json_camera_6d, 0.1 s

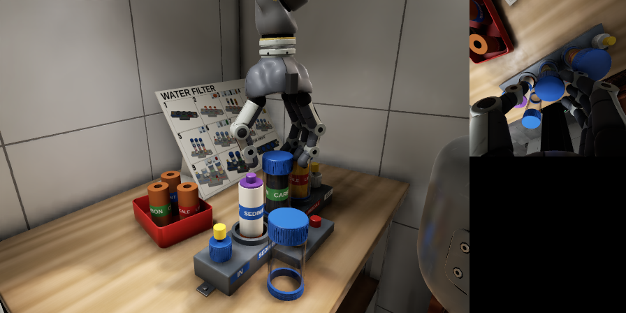R 78 -5 559, 4 94 34, 96 -13 25, 73, tips 0 -49 175, 30 31 177, 0 47 178, -30 41 178. Camera 1081, -3 -94 -34
{"arm": {"position": [0.078, -0.005, 0.559], "rotation": [-0.281, -0.319, 0.905, 0.959, -0.130, 0.252], "gripper": 0.073, "thumb": [0.000, -0.049, 0.175], "index": [0.030, 0.031, 0.177], "middle": [0.000, 0.047, 0.178], "ring": [-0.030, 0.041, 0.178]}}

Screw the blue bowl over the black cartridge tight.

{"arm": {"position": [0.081, -0.006, 0.560], "rotation": [-0.276, -0.319, 0.906, 0.960, -0.128, 0.248], "gripper": 0.068, "thumb": [0.000, -0.047, 0.176], "index": [0.030, 0.060, 0.176], "middle": [0.000, 0.044, 0.178], "ring": [-0.030, 0.046, 0.178]}}
